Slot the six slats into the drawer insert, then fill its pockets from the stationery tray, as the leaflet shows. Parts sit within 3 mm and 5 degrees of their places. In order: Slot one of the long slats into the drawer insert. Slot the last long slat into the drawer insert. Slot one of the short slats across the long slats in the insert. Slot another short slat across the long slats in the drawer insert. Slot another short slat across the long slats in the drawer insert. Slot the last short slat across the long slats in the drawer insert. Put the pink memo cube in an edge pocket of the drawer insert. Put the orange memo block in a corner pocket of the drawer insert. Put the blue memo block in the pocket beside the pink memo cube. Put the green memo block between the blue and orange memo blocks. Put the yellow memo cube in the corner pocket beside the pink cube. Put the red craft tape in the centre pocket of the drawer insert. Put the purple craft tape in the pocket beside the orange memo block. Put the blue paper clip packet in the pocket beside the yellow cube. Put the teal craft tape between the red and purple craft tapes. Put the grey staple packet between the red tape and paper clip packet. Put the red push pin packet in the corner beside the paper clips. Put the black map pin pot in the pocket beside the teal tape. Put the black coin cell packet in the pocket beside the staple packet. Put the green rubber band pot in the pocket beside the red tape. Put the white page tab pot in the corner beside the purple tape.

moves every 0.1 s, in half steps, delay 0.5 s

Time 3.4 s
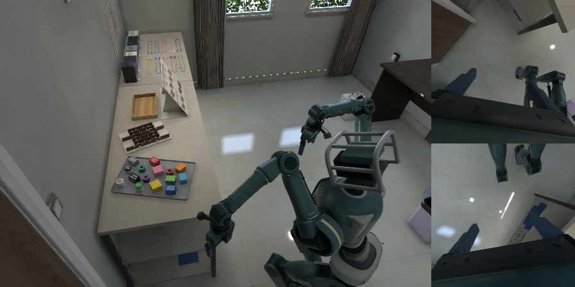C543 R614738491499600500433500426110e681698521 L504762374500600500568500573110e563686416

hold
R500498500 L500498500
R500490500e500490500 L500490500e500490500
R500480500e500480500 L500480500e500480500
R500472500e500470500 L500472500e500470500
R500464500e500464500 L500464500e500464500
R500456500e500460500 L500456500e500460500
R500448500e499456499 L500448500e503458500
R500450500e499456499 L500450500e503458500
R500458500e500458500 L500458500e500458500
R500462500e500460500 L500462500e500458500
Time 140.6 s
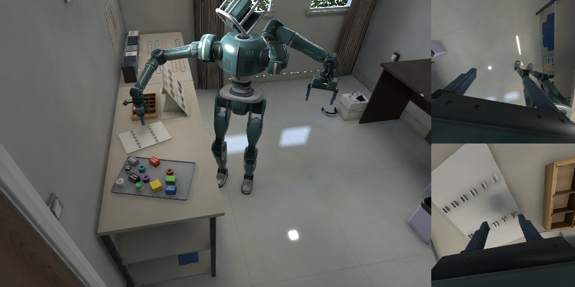C543 R381778593501600500470501595064e409697660 L631699534500600500405500531110e568623570

R522514446499462502500
R508522477497484501500
R501518494498494499500
hold
hold
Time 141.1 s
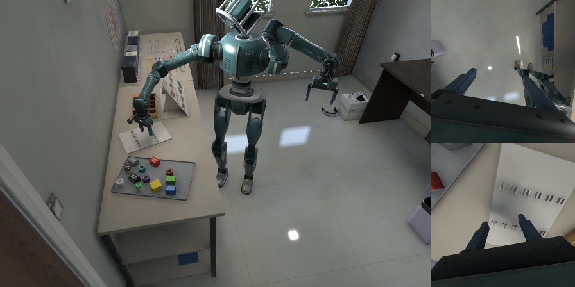C543 R392778563501600501415500552064e413706635 L631699534500600500405500531110e568623570

hold
B501500501
B506502510
B515506525
B525510542
B533513555
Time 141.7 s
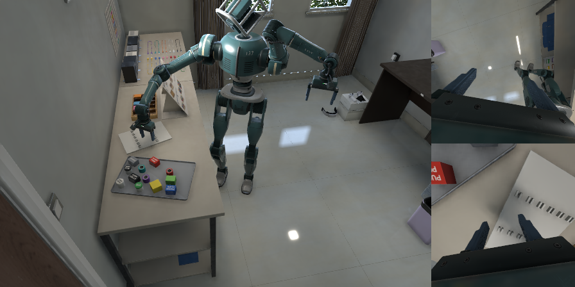C543 R394782558500600500408500540064e416709627 L631699534500600500405500531110e568623570

B537515563
B538516565
B535515561
B529512551
B522508538
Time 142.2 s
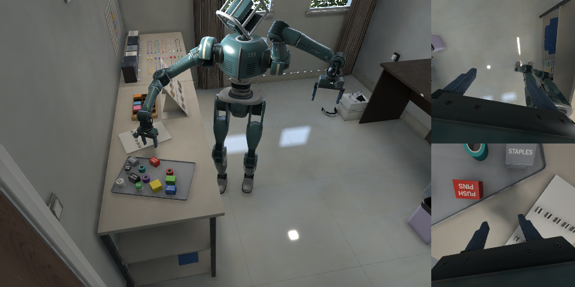C543 R403782536501600500405501532064e418709612 L641699535500600500402500522110e574623566

B512504520
hold
hold
hold
hold
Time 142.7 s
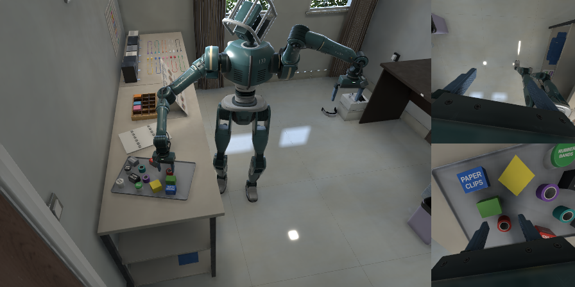C543 R434782488500600500400500510064e431709564 L666699539499600500400499500110e594623554

hold
hold
hold
hold
hold
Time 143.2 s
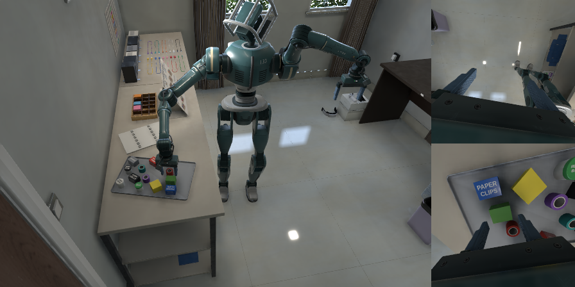C543 R436781485500600500400500508064e434709557 L668699540500600500400500498110e597623553

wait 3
R503520497
R506538495
R505540496
R500530497
R500518500
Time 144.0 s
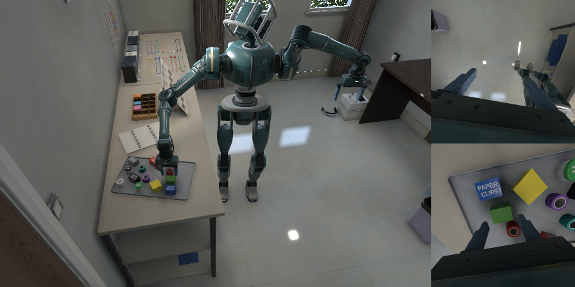C543 R437782484500600500400500508064e434709557 L668699540500600500400500498110e597623553

hold
hold
hold
R500500500500500500460
R500500500500500500460
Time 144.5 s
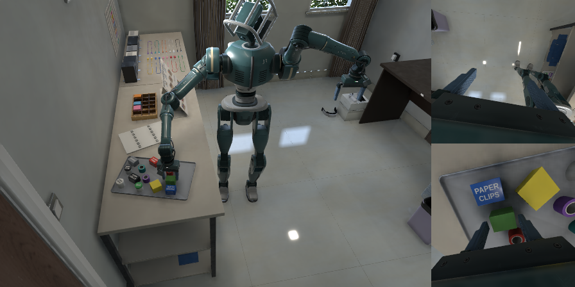C543 R437790483501600500400501508064e438712555 L668699540500600500400500498110e597623553

R500500500500500500460
R502500499500500500460
R502500499500500500490
R500500500500500500490
R500500500500500500490
hold
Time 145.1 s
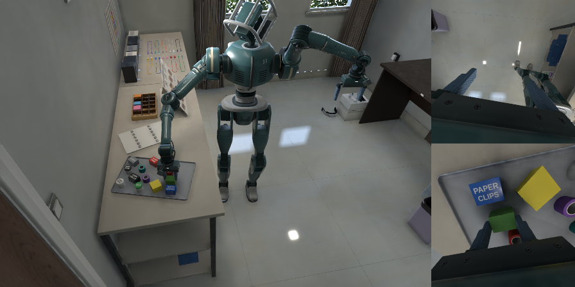C543 R437790484500600500400500508051e438712555 L668699540500600500400500498110e597623553

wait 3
R500482500
R500460500
R497440500
R497428503
R479426521500494500500
R457436545500488500500
R436464566502484499500
R422490581502482499500
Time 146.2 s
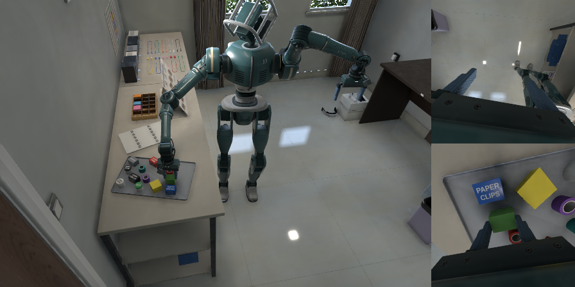C543 R437786483500600500400500508050e436711556 L668699540500600500400500498110e597623553

R417500588502480499500
R420500585502478499500
R419502586500478500500
R419502586500480500500
R416502586502480499500
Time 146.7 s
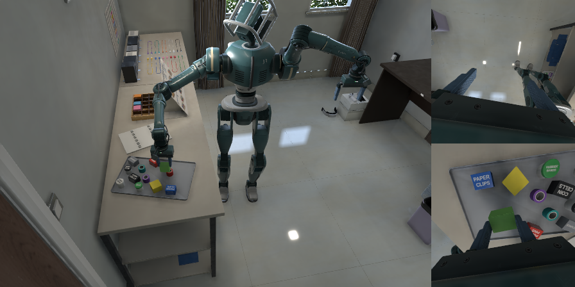C543 R429769492500600500400500500050e425702566 L668699540500600500400500498110e597623553

R417500585502480499500
R417500585500478500500
R417500588500478500500
R419500586500480500500
R419500584501480502500
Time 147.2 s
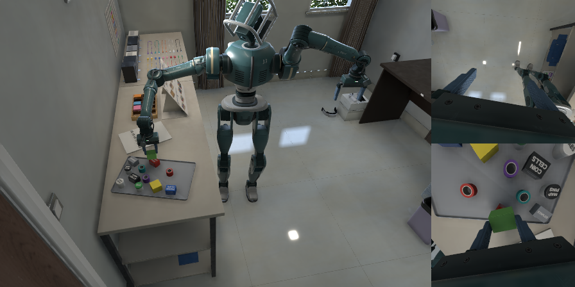C543 R406770516500600500402500480050e416692587 L668699540500600500400500498110e597623553

R417500585501478502500
R420502585500478500500
R425502578500480500500
R436506566500484500500
R460516543501490502500
